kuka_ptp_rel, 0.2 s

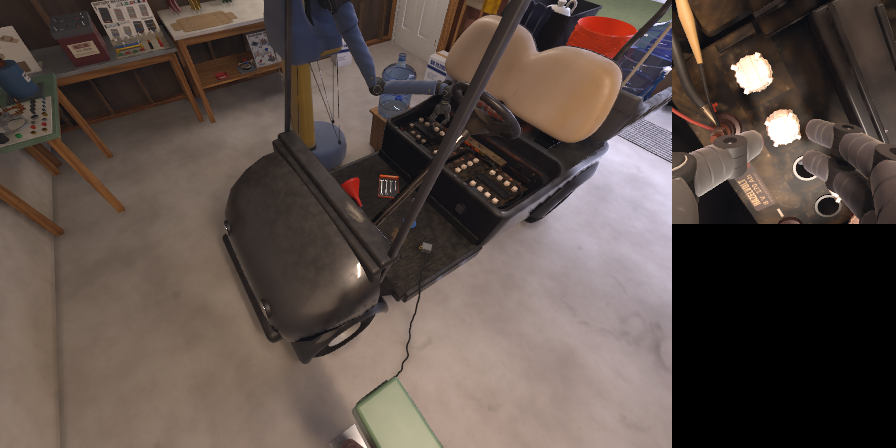R joints 20 20 26 69 55 -99 123, 646 -763 545, -1 0 -100, -87 49 0, 36, tips 0 -30 176, 15 29 178, -15 28 178. Torso joints 672. Base. Camera -934 -1977 1822, 29 51 -81, 87 -50 0

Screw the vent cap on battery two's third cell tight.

PTP_REL {A1 0.43, A2 -0.95, A3 1.55, A4 -0.77, A5 -0.85, A6 1.81, A7 -1.48}
GRIP(36.1)
SET_base({forward 0.0, left -0.1, turn_left -0.05})
